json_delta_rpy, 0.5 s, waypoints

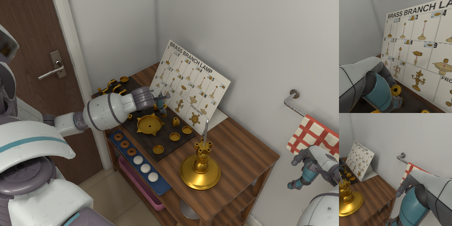R 667 -505 324, -15 32 -94, 90 44 1, 43, tips 21 15 153, 22 101 155, 9 55 93. L 690 162 72, 31 -15 -94, -55 -83 -5, 8, tips 21 -38 153, 24 -78 155, 9 -54 93. Base. Camera 61 -608 1117, 44 51 -74, 76 -65 0

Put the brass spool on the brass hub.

{"right": {"position": {"x": 0.0, "y": -0.1, "z": 0.0}, "rotation": {"roll": 0.0, "pitch": 0.0, "yaw": 0.1}, "grip": 0.35, "thumb": {"thumb_x": 0.6, "thumb_y": 0.3, "thumb_z": 0.0}, "index": {"index_x": 0.0, "index_y": 0.6, "index_z": 0.0}, "middle": {"middle_x": 0.0, "middle_y": 0.0, "middle_z": -0.4}}, "left": {"position": {"x": 0.0, "y": -0.2, "z": 2.1}, "grip": 0.00, "thumb": {"thumb_x": 2.7, "thumb_y": -22.2, "thumb_z": -7.6}, "index": {"index_x": 3.9, "index_y": 23.2, "index_z": -8.6}, "middle": {"middle_x": 0.0, "middle_y": 0.6, "middle_z": -5.6}}}
